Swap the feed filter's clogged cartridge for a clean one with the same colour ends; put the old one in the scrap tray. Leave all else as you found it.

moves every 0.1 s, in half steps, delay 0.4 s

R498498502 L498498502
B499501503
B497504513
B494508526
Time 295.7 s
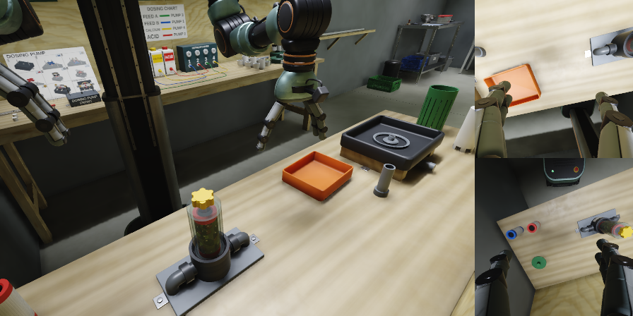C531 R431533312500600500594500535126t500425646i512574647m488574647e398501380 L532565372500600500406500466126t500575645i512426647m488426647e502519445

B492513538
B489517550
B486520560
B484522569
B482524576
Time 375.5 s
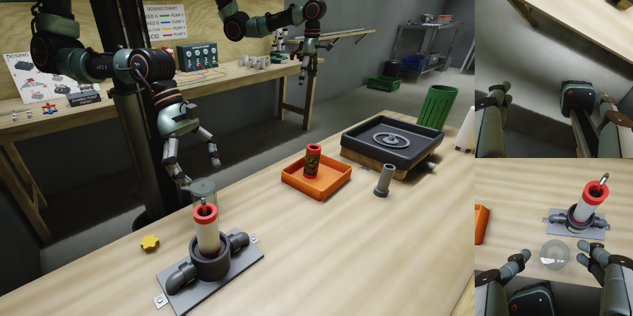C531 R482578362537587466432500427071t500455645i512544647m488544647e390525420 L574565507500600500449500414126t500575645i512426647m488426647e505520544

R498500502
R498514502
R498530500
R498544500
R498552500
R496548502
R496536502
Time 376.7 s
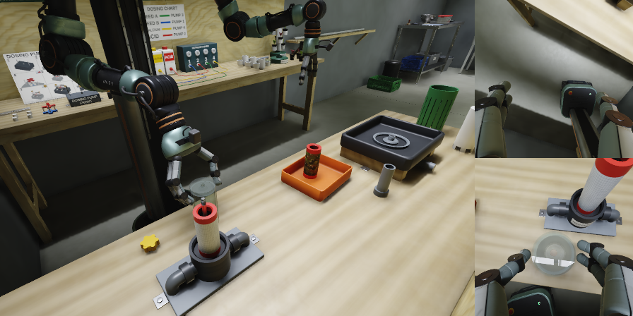C531 R482592362536587466432500427071t500455645i512544647m488544647e393527423 L574565507500600500449500414126t500575645i512426647m488426647e505520544

Rt500505500i500495500m500495500
hold
Rt500505500i500495500m500495500
Rt500505500i500495500m500495500
Rt500505500i500495500m500495500
Rt500505500i500495500m500495500
Rt500505500i500495500m500495500
Rt500499500i500495500m500499500
Rt500507499i500495499m500495499
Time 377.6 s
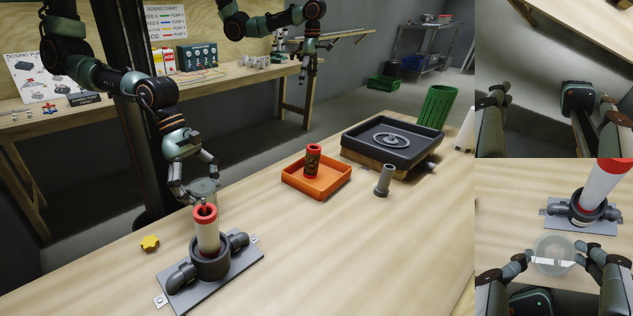C531 R482592362537587466432500427061t500461645i512539647m488538647e393527423 L574565507500600500449500414126t500575645i512426647m488426647e505520544

Rt500515497i500490498m500489498
Rt500522495i500486497m500485497
Ri500485497m500485497
R498486500t500521495i500484497m500483497
R498466500
R498450500
R498448502
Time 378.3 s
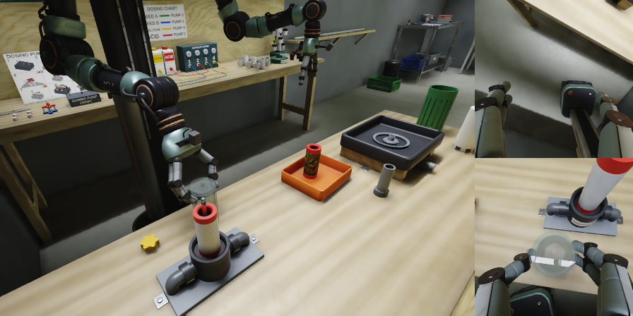C531 R482592362537587466432500427051t500465645i512534647m488534646e393527423 L574565507500600500449500414126t500575645i512426647m488426647e505520544

R498460502
hold
hold
R500498500
hold
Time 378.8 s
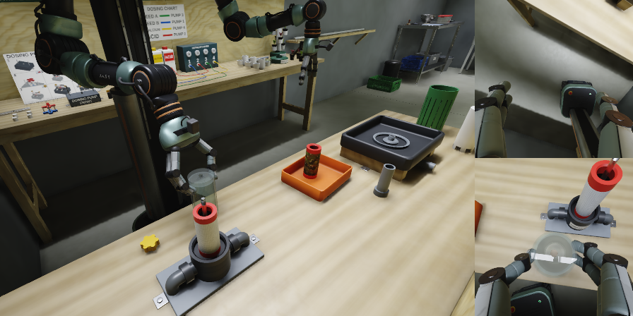C531 R481584362537587466432500427051t500466645i512534647m488534647e391526421 L574565507500600500449500414126t500575645i512426647m488426647e505520544

hold
R498476502
R498454500
R500426492
R502408484
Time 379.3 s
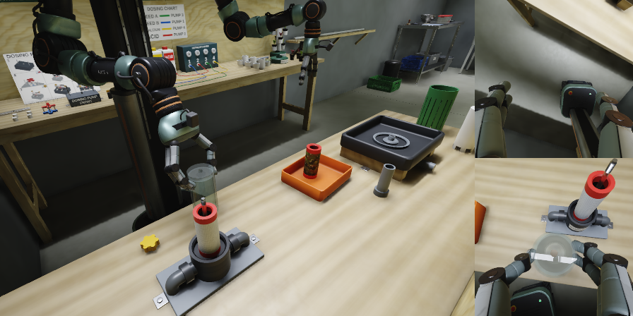C531 R482582362537587466432500427051t500466645i512534647m488534647e391526420 L574565507500600500449500414126t500575645i512426647m488426647e505520544

R503398474500502502500
R505398466502502502500
R507400454
R509408444
R510418430500500502500
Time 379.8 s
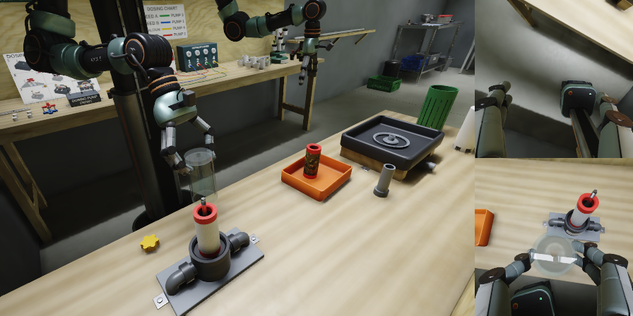C531 R482569360537587466432500427051t500466645i512534647m488534647e389524415 L574565507500600500449500414126t500575645i512426647m488426647e505520544

R512430420
R514456416
R512486420
R509532444500500500500
R503570470500500500500
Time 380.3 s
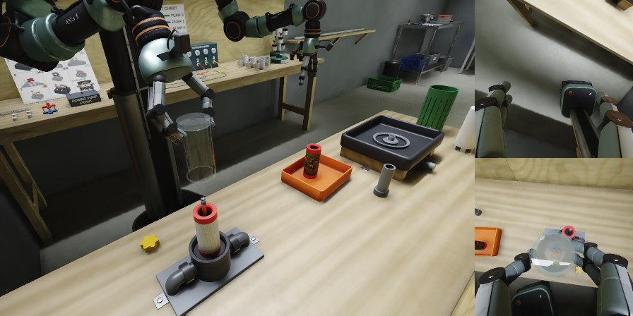C531 R485543345535588466431500428051t500466645i512534647m488534647e394512392 L574565507500600500449500414126t500575645i512426647m488426647e505520544

R500596494
R498604502
R498598504
R498584504
R498560502
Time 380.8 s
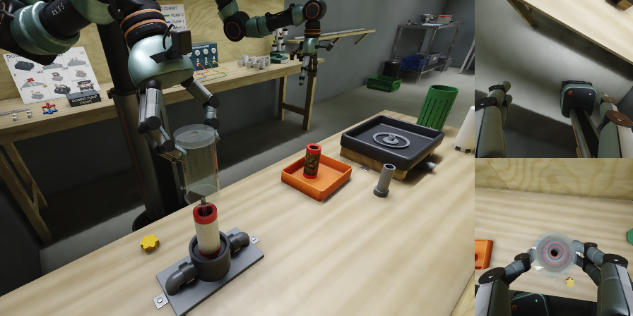C531 R487549330534588467431500428051t500466645i512534647m488534647e400512391 L574565507500600500449500414126t500575645i512426647m488426647e504520544

R498540502
R498528502
R498524504
R498520502
R498518502
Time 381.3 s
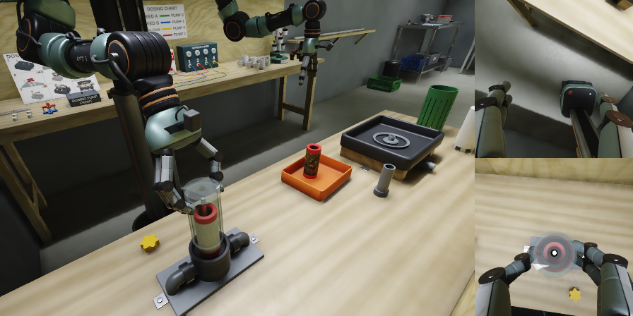C531 R487571330534588467431500428051t500466645i512534647m488534647e403517397 L574565507500600500449500414126t500575645i512426647m488426647e504520544

R498510502
hold
hold
R498498502t500516497i500488498m500488498
Rt500505499i500496499m500496499
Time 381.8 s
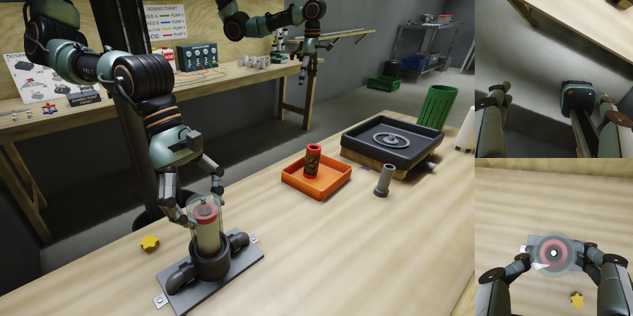C531 R487577330534588467431500428051t500466645i512534647m488534647e405518399 L574565507500600500449500414126t500575645i512426647m488426647e504520544

Rt500499500i500501500m500501500
Rt500498500i500502500m500502500
Rt500497500i500503500m500503500
Rt500496500i500504500m500504500
Rt500492500i500508500m500508500
Rt500494500i500506500m500506500
hold
Ri500501500
hold
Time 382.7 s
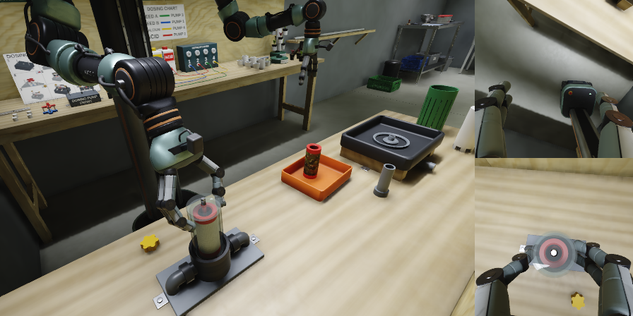C531 R487578330534588467431500428060t500461645i512538647m488538647e405518399 L574565507500600500449500414126t500575645i512426647m488426647e504520544

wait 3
R498494502
R498478502
R498460500500498500500
R496440500502490502500
R488432502504480504500
R468450511506460508500
R446484517506440512500
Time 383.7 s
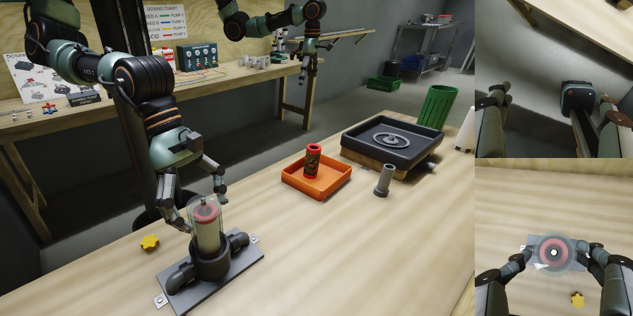C531 R487577330534588467431500428069t500456645i512543647m488543647e404518399 L574565507500600500449500414126t500575645i512426647m488426647e504520544

R432516520508424516500
R431534522506412520500
R439544522505408522500
R445548521501406522500
R448550519497406522500
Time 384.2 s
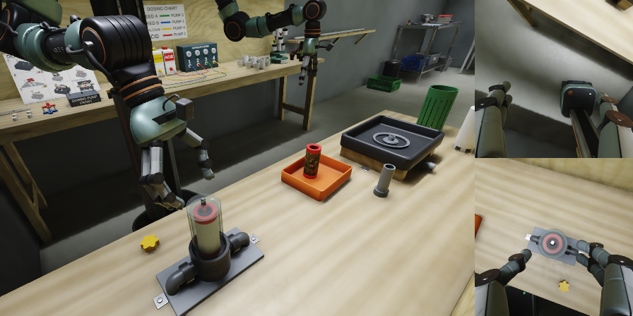C531 R482565332537591480453499412069t500456645i512543647m488543647e395512391 L574565507500600500449500414126t500575645i512426647m488426647e505520544

R450554519491406522500
R453558521488406520500
R453562521484406518500
R456566519482410514500
R462568517482416512500
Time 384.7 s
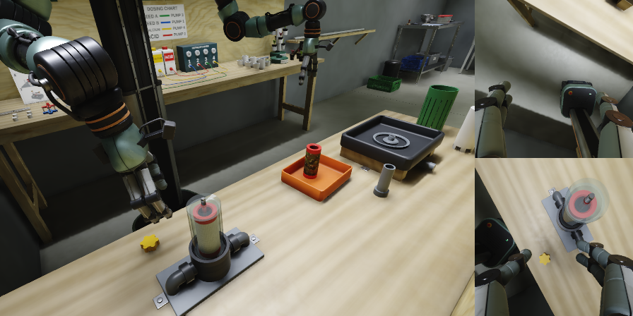C531 R466577337523597507530500405069t500456645i512543647m488543647e395509388 L574565507500600500449500414126t500575645i512426647m488426647e505520544

R474558513486438508500
R488542506490460504500
R496522504496480502500
R498504502498492500500
hold
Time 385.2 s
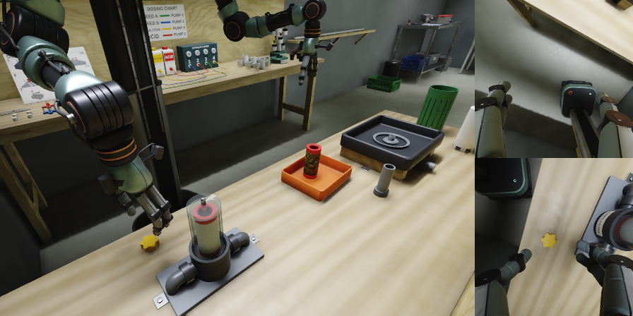C531 R454594342503600504589499455069t500456645i512543647m488543647e398515394 L574565507500600500449500414126t500575645i512426647m488426647e504520544

hold
hold
R498512502t500504500i500496500m500496500
R500528502500498500500t500505500i500495500m500495500
R500542502t500505500i500495500m500495500
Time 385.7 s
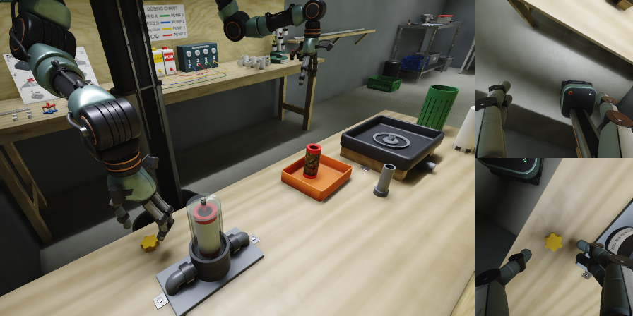C531 R452600342500600500596500473069t500456645i512543647m488543647e399516397 L574565507500600500449500414126t500575645i512426647m488426647e505520544

R500544502500496500500t500505500i500495500m500495500
R498540504t500504500i500495500m500495500
R498530504t500505500
R498514502498498500500t500502500
Rt500507499i500495499m500495499
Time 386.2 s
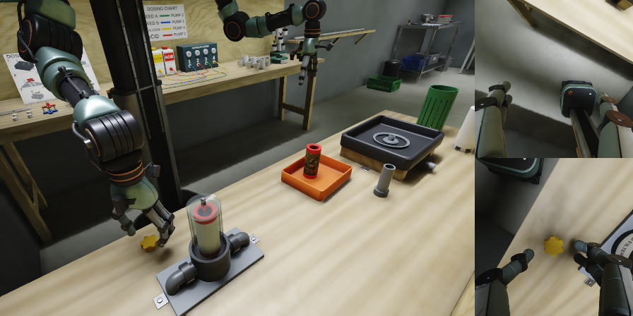C531 R452606342500600500597500474061t500461645i512539647m488538647e402517397 L574565507500600500449500414126t500575645i512426647m488426647e505520544

Rt500499500i500499500m500499500
R498498502t500499500
hold
Ri500501500m500501500
hold
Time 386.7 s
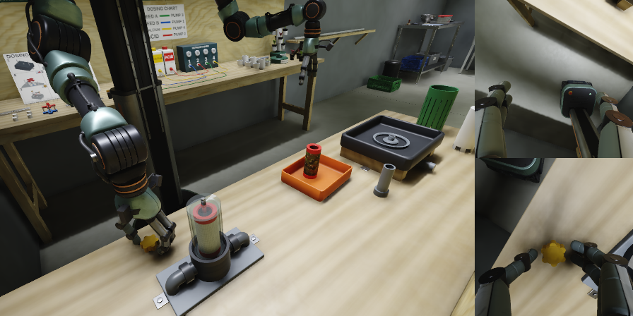C531 R452612343500600500597500476049t500467645i512533646m488533646e407517398 L574565507500600500449500414126t500575645i512426647m488426647e504520544

hold
Rt500505500i500495500m500495500
hold
Rt500505500m500495500
Rt500505500i500495500m500495500
Rt500505500i500495500m500495500
Rt500505500i500495500m500495500
Rt500505500i500495500m500495500
Rt500505500i500495500m500495500
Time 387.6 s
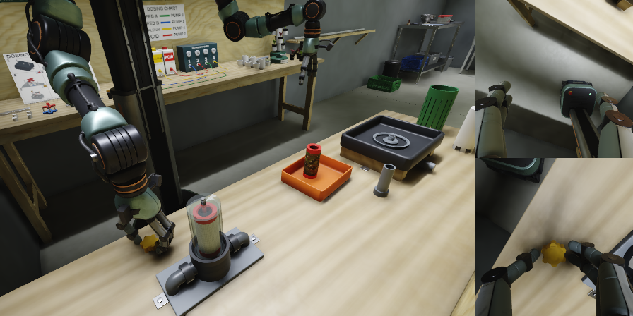C531 R452612343500600500597500476043t500470645i512530647m488529647e407517398 L574565507500600500449500414126t500575645i512426647m488426647e505520544

Rt500500501i500495500m500495500
Rt500505499i500497499m500497499
Rt500513495i500492497m500491497
Rt500522491i500486495m500486495
R498486500500498500500t500522491i500485495m500485495
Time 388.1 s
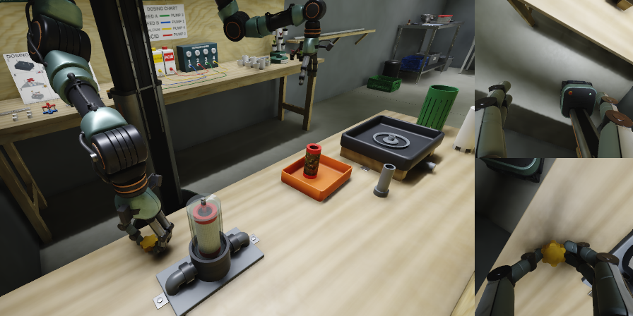C531 R452612343500600500597500476031t500475646i512523647m488523647e407517398 L574565507500600500449500414126t500575645i512426647m488426647e504520544

R498464500500492500500i500483494m500483494
R504436500500472500500
R512412498500438500500
R524398491500412500500
R534402487500400500500
